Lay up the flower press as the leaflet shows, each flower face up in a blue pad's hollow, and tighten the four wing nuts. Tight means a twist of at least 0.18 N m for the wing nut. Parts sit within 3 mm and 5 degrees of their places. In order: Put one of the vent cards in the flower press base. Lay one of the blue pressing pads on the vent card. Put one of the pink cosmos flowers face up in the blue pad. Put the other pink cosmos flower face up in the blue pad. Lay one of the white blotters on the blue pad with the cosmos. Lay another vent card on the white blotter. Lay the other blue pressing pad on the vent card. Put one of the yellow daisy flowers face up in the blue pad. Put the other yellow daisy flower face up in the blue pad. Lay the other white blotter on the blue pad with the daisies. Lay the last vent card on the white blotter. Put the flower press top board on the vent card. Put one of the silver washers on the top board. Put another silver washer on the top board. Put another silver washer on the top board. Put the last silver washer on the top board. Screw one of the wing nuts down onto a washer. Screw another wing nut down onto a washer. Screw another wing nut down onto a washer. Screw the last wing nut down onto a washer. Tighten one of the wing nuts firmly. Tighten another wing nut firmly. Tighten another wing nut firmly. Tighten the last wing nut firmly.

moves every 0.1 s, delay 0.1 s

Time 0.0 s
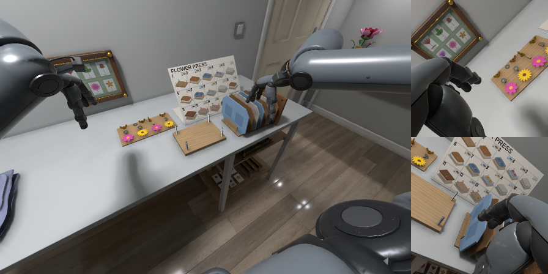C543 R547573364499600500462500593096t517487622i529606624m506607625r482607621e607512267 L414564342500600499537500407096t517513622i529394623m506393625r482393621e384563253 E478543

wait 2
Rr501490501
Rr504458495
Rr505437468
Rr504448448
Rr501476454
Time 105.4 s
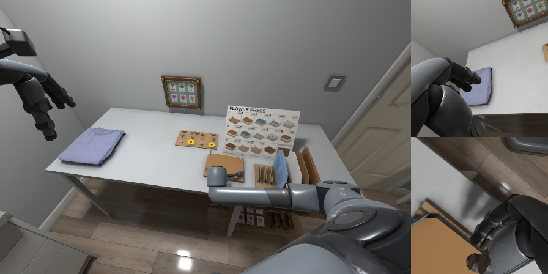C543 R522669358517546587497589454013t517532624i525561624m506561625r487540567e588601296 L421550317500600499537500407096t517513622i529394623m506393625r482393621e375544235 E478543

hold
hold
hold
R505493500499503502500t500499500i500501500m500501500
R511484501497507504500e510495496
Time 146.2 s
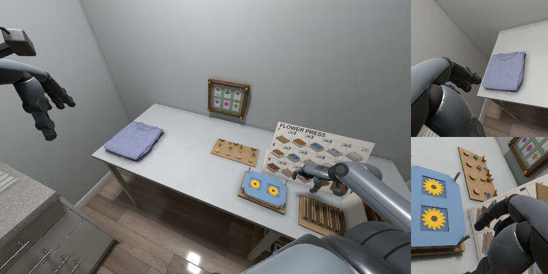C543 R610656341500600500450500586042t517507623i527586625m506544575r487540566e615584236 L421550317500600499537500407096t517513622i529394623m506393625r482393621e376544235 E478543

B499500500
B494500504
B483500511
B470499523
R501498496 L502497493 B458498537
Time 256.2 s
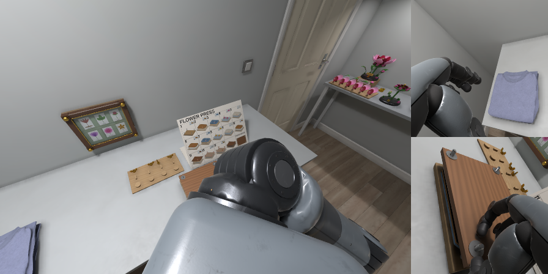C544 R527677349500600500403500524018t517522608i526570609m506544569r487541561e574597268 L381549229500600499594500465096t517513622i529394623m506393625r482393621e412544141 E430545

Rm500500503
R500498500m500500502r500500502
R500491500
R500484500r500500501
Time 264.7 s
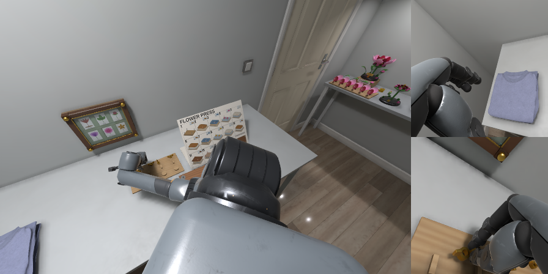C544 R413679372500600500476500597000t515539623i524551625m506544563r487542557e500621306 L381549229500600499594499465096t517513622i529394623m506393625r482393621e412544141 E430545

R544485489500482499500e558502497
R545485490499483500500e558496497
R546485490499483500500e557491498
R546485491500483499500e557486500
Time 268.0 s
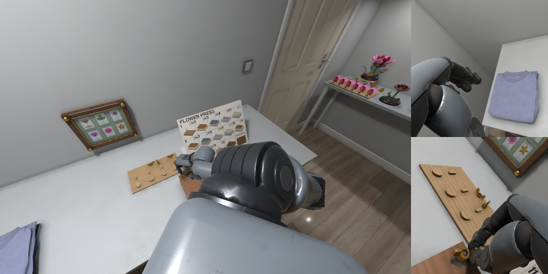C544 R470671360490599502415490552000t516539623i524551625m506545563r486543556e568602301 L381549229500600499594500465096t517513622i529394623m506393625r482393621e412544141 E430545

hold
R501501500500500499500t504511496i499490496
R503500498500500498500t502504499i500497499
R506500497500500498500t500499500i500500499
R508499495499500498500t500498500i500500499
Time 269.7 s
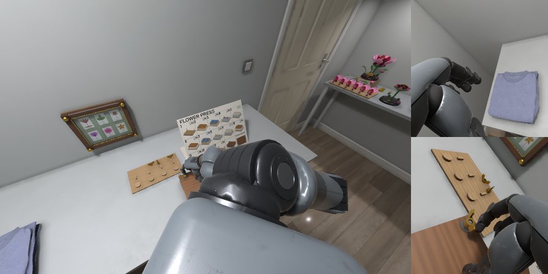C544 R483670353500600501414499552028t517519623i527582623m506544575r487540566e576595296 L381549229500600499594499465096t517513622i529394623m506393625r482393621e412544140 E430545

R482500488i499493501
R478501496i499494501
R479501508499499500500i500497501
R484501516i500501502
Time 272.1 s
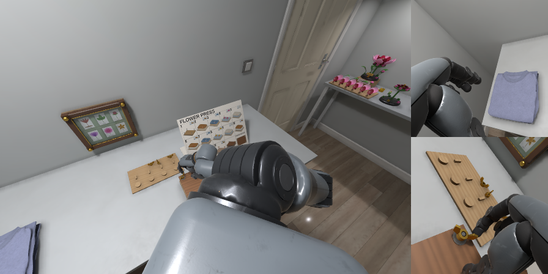C544 R478670358500600500414500551024t517519623i526574625m506544575r487540566e572598300 L381549229500600499594499465096t517513622i529394623m506393625r482393621e412544141 E430545

R515500486
R508501480
R496500480i500497500
R487500483
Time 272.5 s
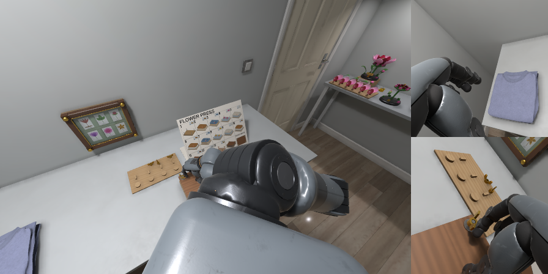C544 R483670351500600500414500552023t517519623i526572624m506544575r487540566e575595294 L381549229500600499594500465096t517513622i529394623m506393625r482393621e412544140 E430545

R481500491
R479501501i500502501
R482501511i500504501
R488501518i500505501
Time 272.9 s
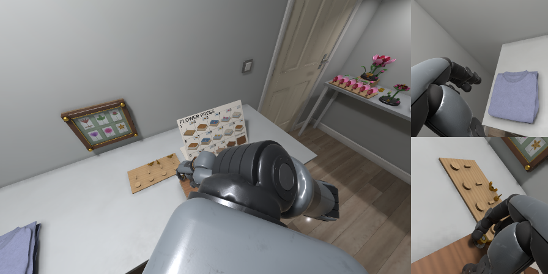C544 R475670349500600500414500551021t517519623i525569625m506544575r487540566e572600294 L381549229500600499594500465096t517513622i529394623m506393625r482393621e412544141 E430545

R498501521i501506501
R508500520i501506500
R517500514i500505500
R522500505i500502500
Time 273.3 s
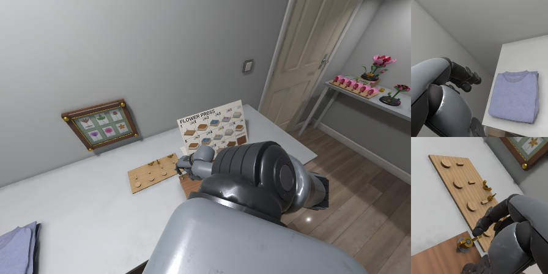C544 R476671357500600500414500551024t517519623i526576625m506544575r487540566e570600300 L381549229500600499594499465096t517513622i529394623m506393625r482393621e412544141 E430545

R521500495
R516500485i500498500
R507500480i500496499
R497500479i499495499
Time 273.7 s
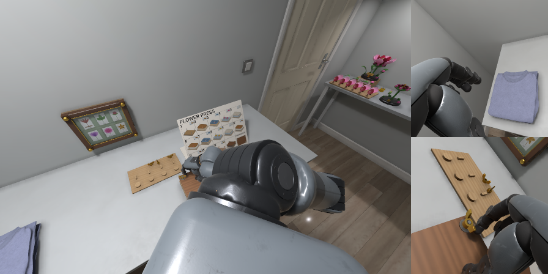C544 R483671354500600500414500551026t517519623i526579625m506544575r487540566e575596296 L381549229500600499594499465096t517513622i529394623m506393625r482393621e412544140 E430545

R487500484i499494499
R481500490
R479501500
R481501510i500501501
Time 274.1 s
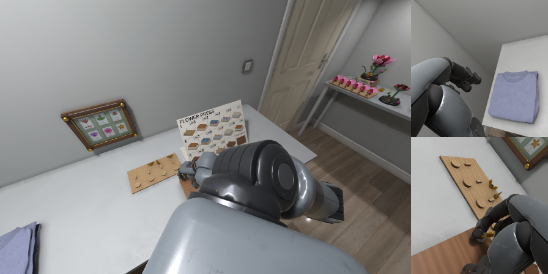C544 R477671348500600500414500552022t517519623i526571624m506544575r487540566e573599292 L381549229500600499594500465096t517513622i529394623m506393625r482393621e412544141 E430545

R488501518i500503501 L499500500
R497500522i500505501
R508500520 L500500501
R518500515i500505501
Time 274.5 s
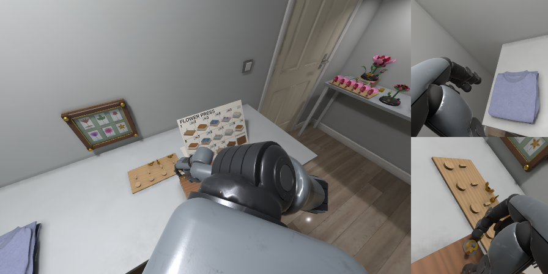C544 R474671355500600500414500551023t517519623i526573625m506544575r487540566e569602298 L381549229500600499594500465096t517513622i529394623m506393625r482393621e412544141 E430545

R522500504
R522500494
R515500485i500497499
R507501480
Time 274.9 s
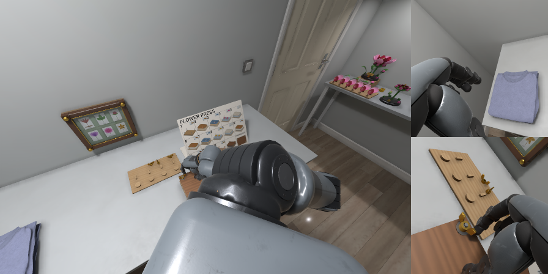C544 R482671356500600500414500551026t517519623i526579626m506544575r487540566e574597298 L381549229500600499594499465096t517513622i529394623m506393625r482393621e412544140 E430545

R496501480i500495499
R487500483i500496499
R481500491i500497500
R478500501i500499500
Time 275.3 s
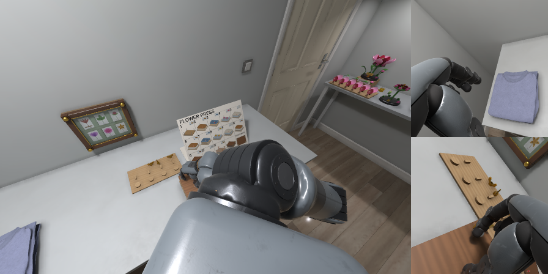C544 R479671348500600500414500552023t517519623i526572624m506544575r487540566e574598291 L381549229500600499594500465096t517513622i529394623m506393625r482393621e412544141 E430545

R482500511
R488500517i500503501
R497501519i500505501
R506500518i500505501 L500500501
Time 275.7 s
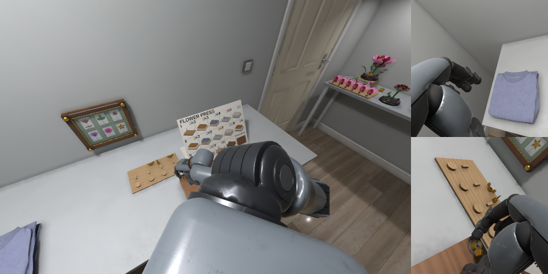C544 R473671353500600500414500551022t517519623i526570625m506544575r487540566e569602296 L381549229500600499594500465096t517513622i529394623m506393625r482393621e412544141 E430545

R510500513i500505500
R510500507i500503500
R507498503
R503494501i500499500
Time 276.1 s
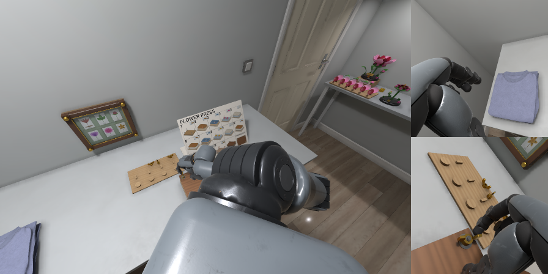C544 R476671357499600500414500551025t517519623i526577625m506544575r487540566e570600299 L381549229500600499594499465096t517513622i529394623m506393625r482393621e412544141 E430545

R498488499i500497500
R493483498i500496500
R488486496
R483493495
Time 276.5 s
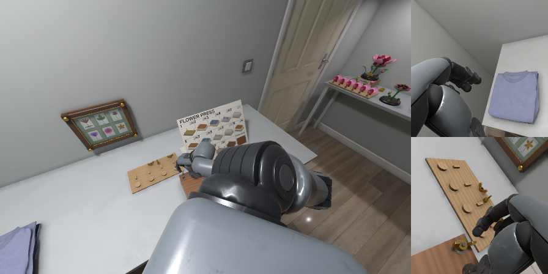C544 R474666357500600500414500551024t517519623i526575625m506544575r487540566e571599300 L381549229500600499594500465096t517513622i529394623m506393625r482393621e412544141 E430545

R488498496
R496499499
R499499500
hold
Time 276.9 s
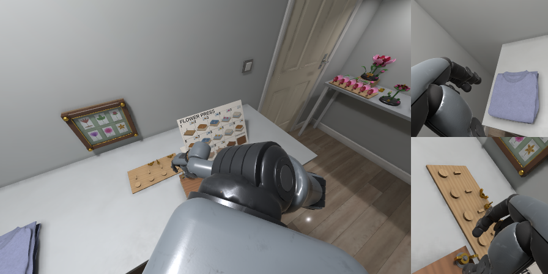C544 R471664356500600500414500551024t517519623i526574625m506544575r487540566e569601301 L381549229500600499594499465096t517513622i529394623m506393625r482393621e412544141 E430545

R500500500t500502500i500497500
R495498504500504500500t500507500i499491500
R487496508500508500500t500511500i499488500
R479493513500512500500t500511500i499494500
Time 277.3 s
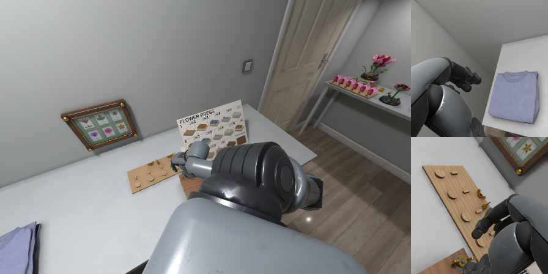C544 R469664357500600500416500555017t517522623i525569625m506544575r487540566e567603301 L381549229500600499594500465096t517513622i529394623m506393625r482393621e412544141 E430545

R472491518500516500500t500503500i499495499
R468492521501518500500t500502500
R467494521501518499500i500497499
R466495522500518499500t501506498i500493498m500500498r500500499
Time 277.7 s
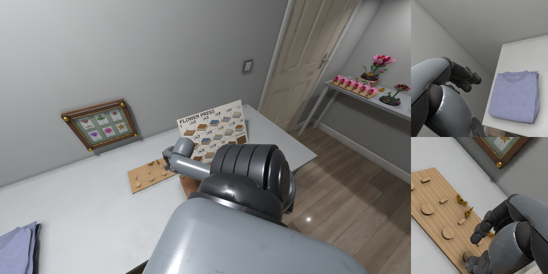C544 R456661365500600500432500573007t517529624i525562625m506544575r487540566e554613302 L381549229500600499594500465096t517513622i529394623m506393625r482393621e412544141 E430545

R465497522500518500500t501500500i500501500m500500501r500500501
R465502522501518500500t501505499i500497499m500500499r500500499
R465507522501519500500t500509498i499493498m500500497r500500497
R466513522501519500500t500512496i499489496r500500497
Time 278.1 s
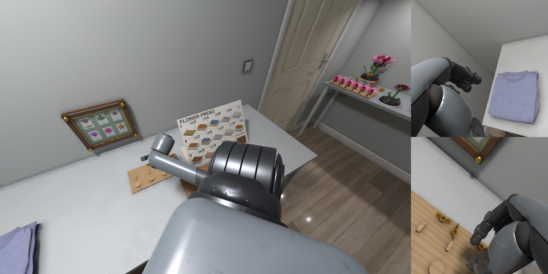C544 R441661375500600499455501589002t518533623i525559624m506544574r487540566e532621307 L381549229500600499594500465096t517513622i529394623m506393625r482393621e412544141 E430545

R467520521501518500500t499497501i500504502m500500501r500500502
R469526520501517500500m500500503r500500503
R472530519501517501500
R481530513501512501500t500496501
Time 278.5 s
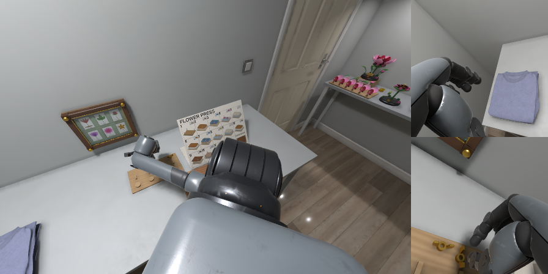C544 R426670384500600499481501598001t517534623i525560625m506544574r487540566e510621310 L381549229500600499594500465096t517513622i529394623m506393625r482393621e412544141 E430545

R491526506501505500500
R499516502501502500500
hold
hold
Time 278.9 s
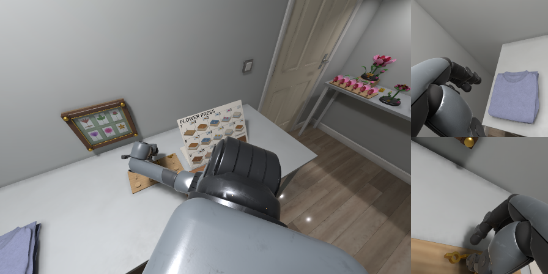C544 R423679386500600500489500599004t517531623i525561625m506544575r487540567e500619311 L381549229500600499594500465096t517513622i529394623m506393625r482393621e412544141 E430545

hold
hold
hold
R500506500
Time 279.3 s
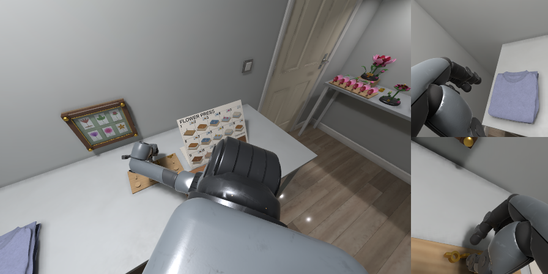C544 R423679386500600500489500599004t517531623i525561625m506544575r487540567e500620311 L381549229500600499594499465096t517513622i529394623m506393625r482393621e412544141 E430545

R501511500
R501511500
R500510500
R500509500500499500500
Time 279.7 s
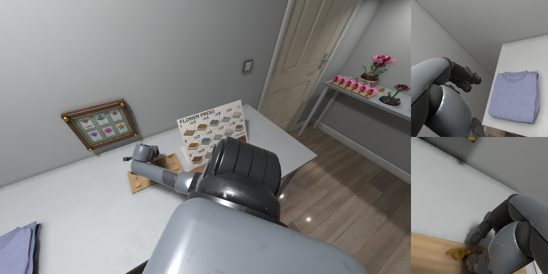C544 R423683386500600500489500599004t517531623i525561625m506544575r487540567e499619311 L381549229500600499594500465096t517513622i529394623m506393625r482393621e412544141 E430545

R500508500
R500504500
R500501500
hold
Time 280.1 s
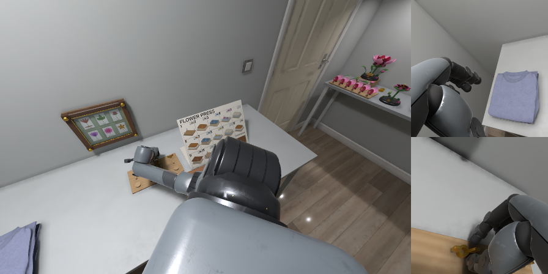C544 R423686386500600500488500599004t517531623i525561625m506544575r487540567e498619311 L381549229500600499594500465096t517513622i529394623m506393625r482393621e412544141 E430545

Rt500505500i500495500
hold
Ri499494500
Rt500504500i499494500
Rt500504500i499494500
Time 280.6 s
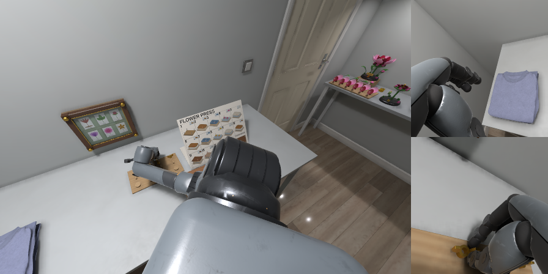C544 R423686386500600500488500599000t517536623i524556625m506544575r487540567e498619311 L381549229500600499594500465096t517513622i529394623m506393625r482393621e412544141 E430545

Rt500504500
Rt501502499i500495498
Rt501507497i499491496m500500498r500500498
Rt502513495i499488494m500500497r500500497
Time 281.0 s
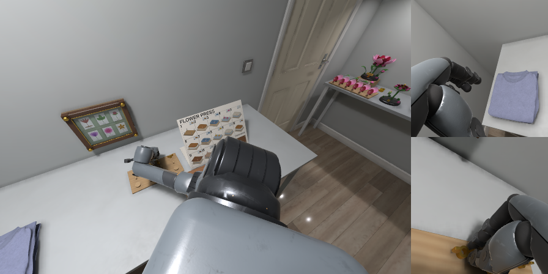C544 R423686386500600500488500599000t516536624i524551625m506544575r487540567e498619311 L381549229500600499594500465096t517513622i529394623m506393625r482393621e412544141 E430545

Rt502516494i499490495
Rt503516495i499492496m500500497r500500497
Rt504514495m500500497r500500497
Rm500500497
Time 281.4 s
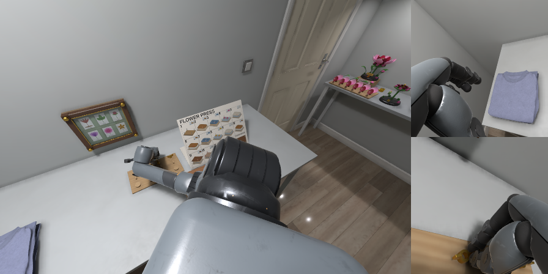C544 R423686386500600500488500599000t514536623i524548624m506544571r487540563e498619311 L381549229500600499594500465096t517513622i529394623m506393625r482393621e412544141 E430545

Rt505514496m500500497r500500497
hold
R501496500m500500497r500501497
R502489499
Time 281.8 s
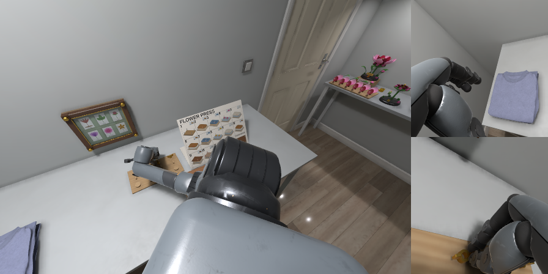C544 R423686386500600500488500599000t515536623i524548624m506544567r487540560e498619311 L381549229500600499594500465096t517513622i529394623m506393625r482393621e412544141 E430545

R508481496500499500500t505514495m500500497r500501498e516503499
R518473491500498500500
R526466486500497500500
R530462484499496500500m500501499r500501499
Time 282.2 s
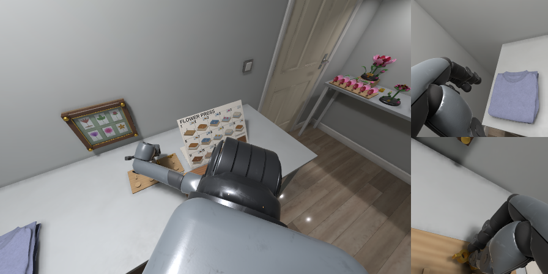C544 R428676384500600501486499599000t515536623i524548624m506544564r487541557e506621310 L381549229500600499594499465096t517513622i529394623m506393625r482393621e412544141 E430545

R533463484499495500500
R536466485500495499500
R541471487500495499500
R546478489499494500500e545495488
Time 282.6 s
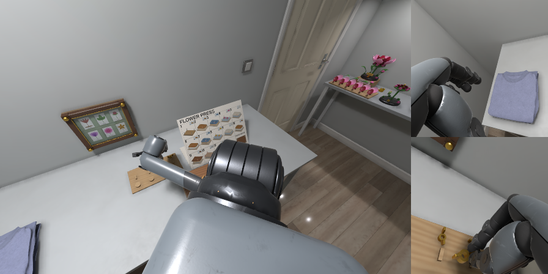C544 R443660377500600501479499598000t515536623i524548624m506545564r486542557e522623304 L381549229500600499594499465096t517513622i529394623m506393625r482393621e412544141 E430545

R550486492499494500500e548491487
R552492494500494499500e547489484
R553497495500495499500t506515495i499493496e546486481
R553499496499495500500
